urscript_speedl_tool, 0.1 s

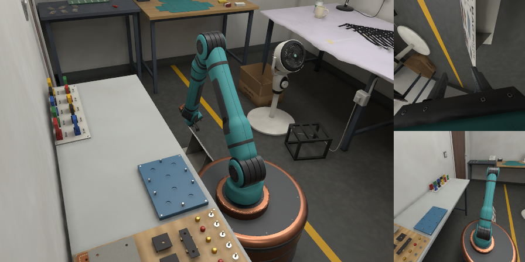R 44 1242 1730, 20 75 63, -79 50 -35, 56. Base. Camera 1632, 2 60 80, 100 -4 0

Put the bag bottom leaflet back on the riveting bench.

speedl(in_tool([0.087, 0.101, 0.148, 0.00, 0.00, 0.00]), a=5)
rq_move(126)
set_base([0.000, 0.000, 0.00])
